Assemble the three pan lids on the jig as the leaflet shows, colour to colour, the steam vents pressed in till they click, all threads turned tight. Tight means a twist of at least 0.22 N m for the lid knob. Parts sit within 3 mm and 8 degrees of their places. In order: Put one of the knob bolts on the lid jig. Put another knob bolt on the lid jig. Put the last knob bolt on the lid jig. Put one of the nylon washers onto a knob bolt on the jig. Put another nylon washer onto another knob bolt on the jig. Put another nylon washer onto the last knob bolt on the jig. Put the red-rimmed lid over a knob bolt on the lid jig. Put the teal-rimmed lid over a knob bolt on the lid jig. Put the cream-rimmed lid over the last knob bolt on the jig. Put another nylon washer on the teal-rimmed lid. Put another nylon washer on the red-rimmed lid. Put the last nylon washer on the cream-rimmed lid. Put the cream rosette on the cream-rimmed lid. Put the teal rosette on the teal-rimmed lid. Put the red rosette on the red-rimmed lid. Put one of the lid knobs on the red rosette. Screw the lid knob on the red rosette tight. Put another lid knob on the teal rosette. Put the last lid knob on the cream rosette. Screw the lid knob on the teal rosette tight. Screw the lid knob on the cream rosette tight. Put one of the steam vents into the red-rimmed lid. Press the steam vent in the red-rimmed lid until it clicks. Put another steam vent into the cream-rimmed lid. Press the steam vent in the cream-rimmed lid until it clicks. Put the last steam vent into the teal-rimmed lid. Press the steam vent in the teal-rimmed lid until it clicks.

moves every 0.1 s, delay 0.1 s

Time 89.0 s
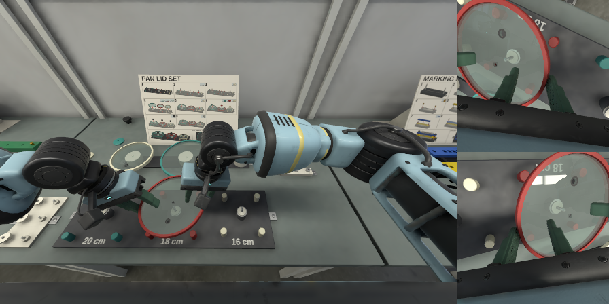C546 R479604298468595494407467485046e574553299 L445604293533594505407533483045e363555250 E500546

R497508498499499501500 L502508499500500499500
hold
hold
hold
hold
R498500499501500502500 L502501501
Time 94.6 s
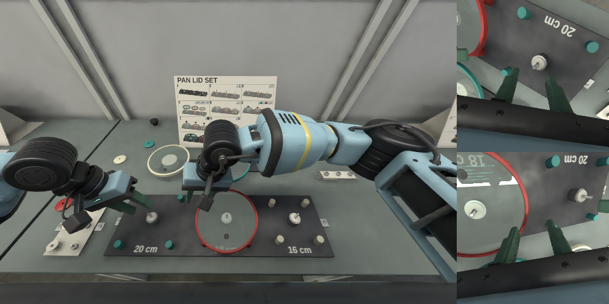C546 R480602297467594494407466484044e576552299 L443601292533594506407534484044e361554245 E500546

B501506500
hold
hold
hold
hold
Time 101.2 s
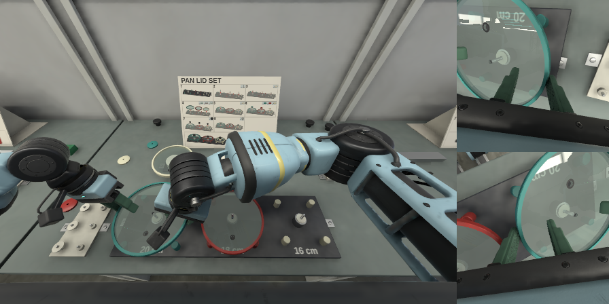C546 R469607286468595504406468515046e562554299 L430607293533594495407533514045e359553240 E500546

R498503500 L503504500
R498502500 L503503499
R498501500 L503501499500501499500
hold
hold
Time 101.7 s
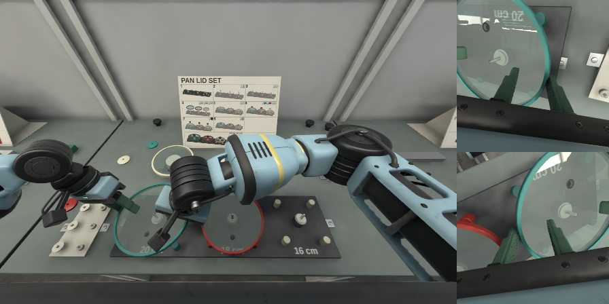C546 R469609286468595505407468515046e561555299 L430609294533594494407533515045e359554241 E500546

hold
R498504501 L502505499
R498509501 L502510499
R498511501 L503512499
R498509501 L503510500
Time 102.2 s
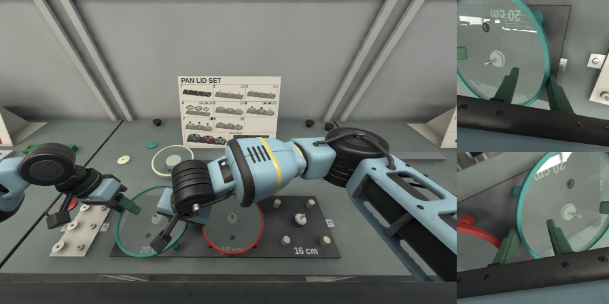C546 R469612286468595505407468515046e561557299 L430612294533594494407533515045e359555240 E500546

R498505501 L503506499
R498501501
hold
hold
R500499501 L501499500
R502498500 L498499500
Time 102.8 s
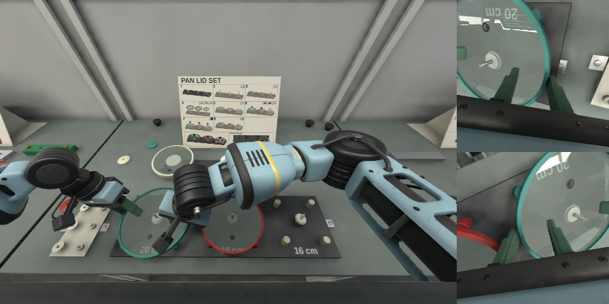C546 R469614286468595505407468515045e561558298 L430614294533594494407533515045e360556241 E500546

R505496500 L496496501
R506493499 L494493501
R504486499 L496486501
R502481500 L498481500
R501486500 L499487500
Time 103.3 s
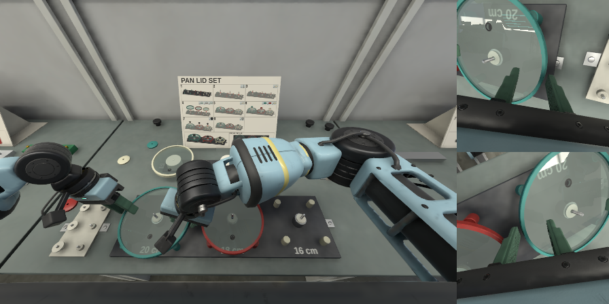C546 R471610286467594505407467515044e564556299 L428610294534594494407534515044e359554239 E500546

R500496500 L500495500
hold
hold
R499494510 L501496508500499500500
R497489523500499500500 L501491518500498500500
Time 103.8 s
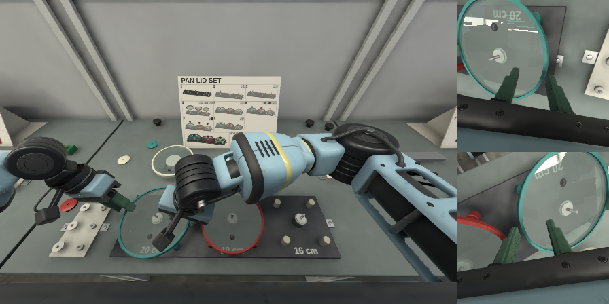C546 R471607286467594505407467515044e564554299 L428607294534594494407534515044e359553239 E500546

R496486536500497500500 L501488531500497500500e508502523
R495487545500496500500 L502488541500497500500
R494489551500496500500 L502490546500496500500
R493492552500496500500 L502493547500496500500
R493496551500496500500 L502496547500496500500
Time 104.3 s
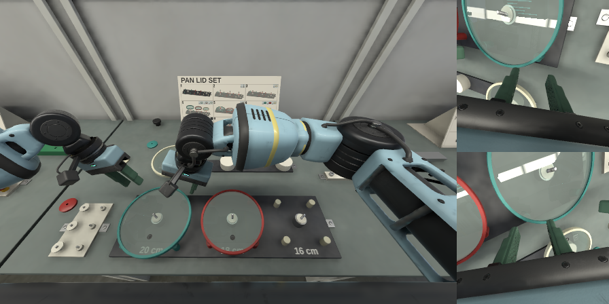C546 R468600309467594503406467510044e563551299 L429601314534594496407534509044e364555252 E500546

R494500551500496500500 L503500547500495500500
R494504552500496501500 L503504547500495501500
R494507551501496501500 L502508546501496501500e524501530
R494510545501497500500 L502510540501496500500
R495512538501497500500 L501510532501497500500
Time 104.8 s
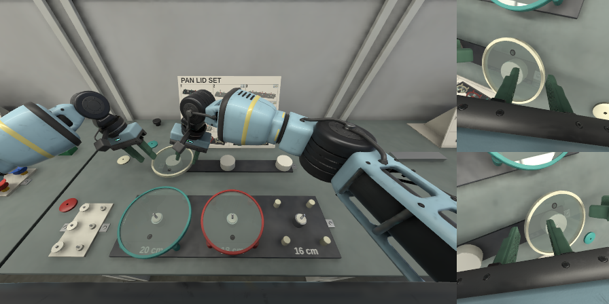C546 R464602336466594500406466503044e551551298 L430603339534594498406534502044e376558270 E500546

R496514524 L500512520501498501500
R498514512 L500512509
R499509504 L500508502
hold
L500501500500500500500
